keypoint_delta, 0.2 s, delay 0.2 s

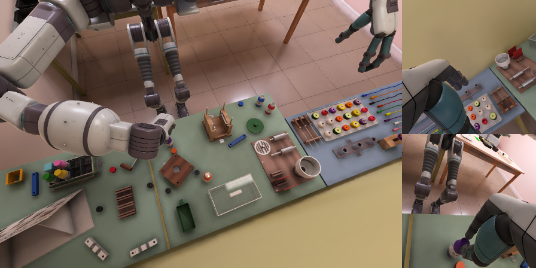R -140 673 306, 0 100 -1, 27 1 96, 4, tips 21 40 153, 24 74 154, 9 55 87. L 525 442 520, 0 100 0, -27 0 96, 119, tips 22 14 152, 30 -130 154, 6 -130 154. Base. Camera 767, 0 91 42, 100 0 0

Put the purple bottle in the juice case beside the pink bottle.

R499494500497500487505500513t500491500i498511500m500500504 L500500500 B500500500
